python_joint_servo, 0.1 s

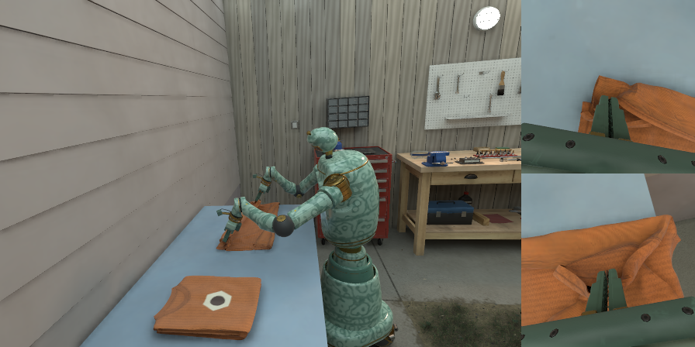R joints 48 28 -23 119 84 -141 88, 561 -232 94, 50 0 -87, 2 -100 1, 4. L joints 79 37 -67 88 78 -93 75, 664 226 48, 47 1 -88, 0 -100 -1, 3. Torso joints 229. Base. Camera 268 1466 723, 14 -96 -25, -99 -13 -7
right.servo_j([0.843, 0.487, -0.406, 2.069, 1.471, -2.460, 1.535])
right.gripper.move(0.004)
left.servo_j([1.378, 0.653, -1.173, 1.537, 1.361, -1.623, 1.301])
left.gripper.move(0.003)
torso.move(0.229)
base.move(0.000, 0.000, 0.000)

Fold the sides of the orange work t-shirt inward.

right.servo_j([0.756, 0.519, -0.407, 2.152, 1.444, -2.435, 1.552])
right.gripper.move(0.006)
left.servo_j([1.363, 0.668, -1.176, 1.563, 1.351, -1.618, 1.313])
left.gripper.move(0.000)
